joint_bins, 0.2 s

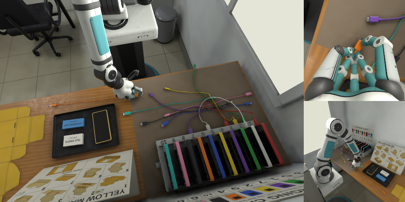R joints 9 22 134 35 30 -16, 437 15 841, 3 28 -96, 91 -41 -9, 3, tips 0 -14 146, 39 -14 146, 5 1 149, -4 7 151, -2 -3 149. Torso joints 654. Base. Camera 803 66 1599, -38 6 -92, 20 98 -2

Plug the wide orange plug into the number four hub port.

128 126 127 124 130 133 9 128 129 127 127 128 128 128 127 127 128 127 127 129 128 127 128 128 128 128
